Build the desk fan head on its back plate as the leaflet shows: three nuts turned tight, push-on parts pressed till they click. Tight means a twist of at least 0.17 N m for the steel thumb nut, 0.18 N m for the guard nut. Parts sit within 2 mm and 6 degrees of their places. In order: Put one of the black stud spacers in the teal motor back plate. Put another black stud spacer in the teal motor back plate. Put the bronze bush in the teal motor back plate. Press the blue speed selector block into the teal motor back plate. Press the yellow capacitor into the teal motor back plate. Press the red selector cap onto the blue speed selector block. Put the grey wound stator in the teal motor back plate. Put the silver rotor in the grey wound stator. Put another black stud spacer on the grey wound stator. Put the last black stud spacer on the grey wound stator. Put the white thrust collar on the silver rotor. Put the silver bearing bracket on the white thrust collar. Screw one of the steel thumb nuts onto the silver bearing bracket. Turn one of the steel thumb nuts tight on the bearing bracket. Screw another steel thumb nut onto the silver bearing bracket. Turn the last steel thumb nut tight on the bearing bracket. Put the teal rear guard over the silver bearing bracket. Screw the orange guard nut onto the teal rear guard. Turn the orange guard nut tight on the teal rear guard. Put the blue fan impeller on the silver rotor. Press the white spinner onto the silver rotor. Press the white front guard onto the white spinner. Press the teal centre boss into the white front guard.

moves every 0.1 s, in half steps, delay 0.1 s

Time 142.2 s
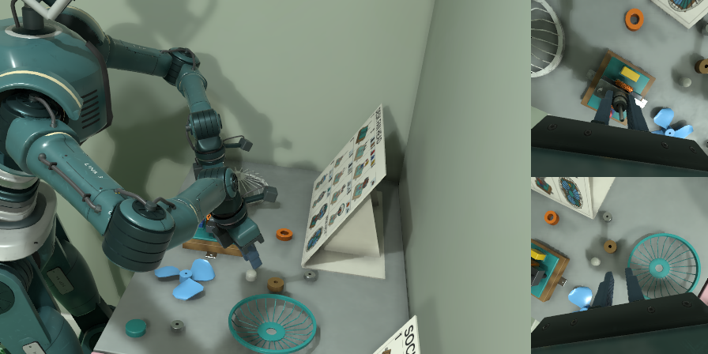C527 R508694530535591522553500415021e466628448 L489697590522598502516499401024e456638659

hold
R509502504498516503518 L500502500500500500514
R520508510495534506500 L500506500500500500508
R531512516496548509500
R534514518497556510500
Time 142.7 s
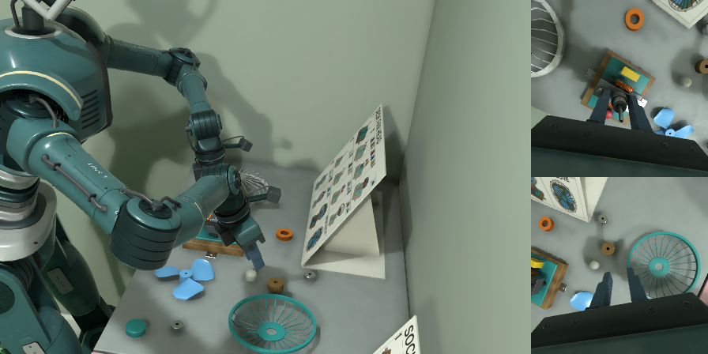C527 R511695531535592515539500408036e471630454 L489698590522598502516499401032e456638659

R534514518497562513500
R534514521497562513500 L500496500
R533512523500562513500 L500474500
R533514523501560511500 L500448500
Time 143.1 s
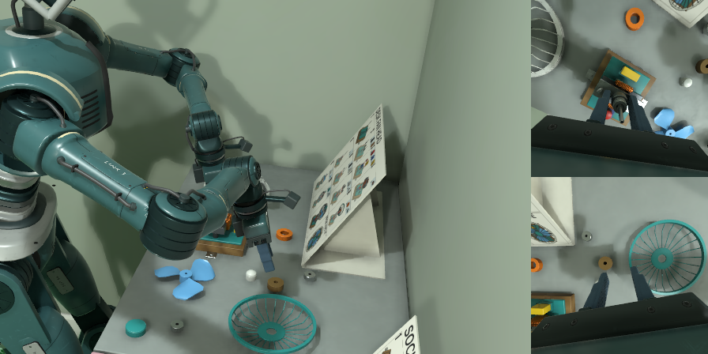C527 R518698534530595500501499400039e477633465 L489698590522598502516499401032e456638659

R533514523503560512500 L500430500
R532514524504562511500 L503422502
R532514524506562512500 L515422517
R532514524507560510500 L530430533
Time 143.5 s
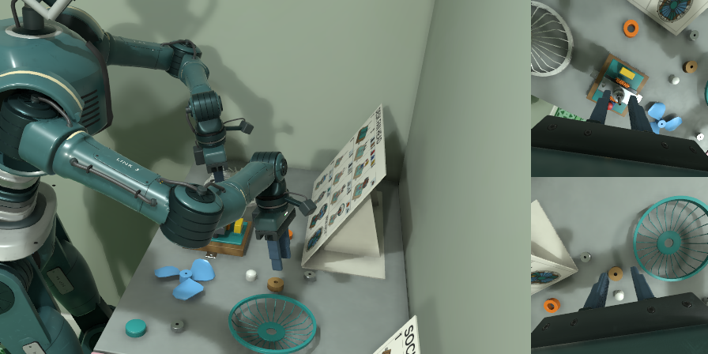C527 R525701539519598490457499410039e482636478 L489685590522598502516499401032e457632660

R533512526508560509500 L547460554
R534512528510560507500 L559496568
R534514528510562507500 L565522573
R534514528511562506500 L564532571
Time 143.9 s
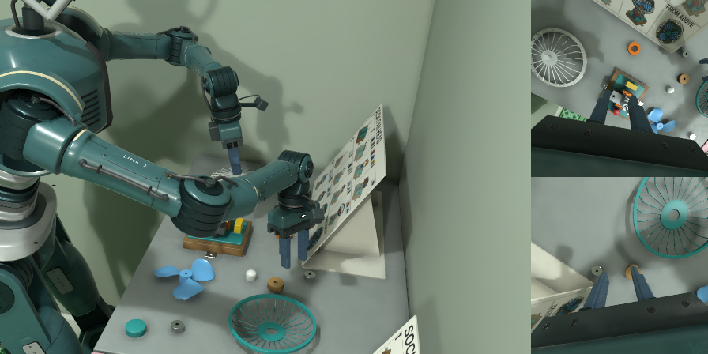C527 R532704545507599490422499437039e484639491 L498676600522598502516499401032e454626666

R534516528512560504500 L564536571
R534516528513558503500 L562536573
R527522523510546500500 L564536571
R519526515507530500500 L562536570
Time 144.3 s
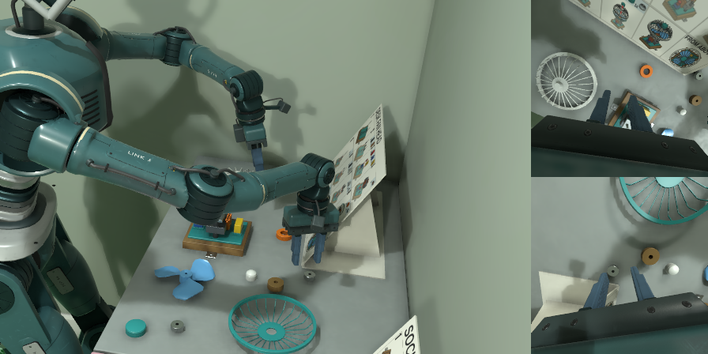C527 R539707551500600496403499477039e485640503 L512683615522598502516499401032e450628669

R510518507503516500500 L560536569
L557534567
L547526554
L535518537
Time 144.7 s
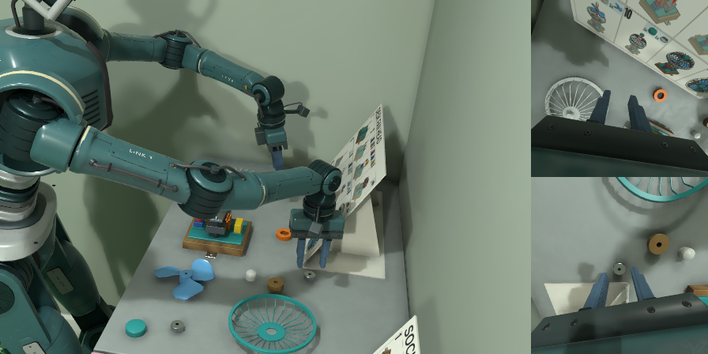C527 R541710553499600499400499492039e484641508 L525690630522598502516499401032e450630669

L519510517
hold
L502500501
hold
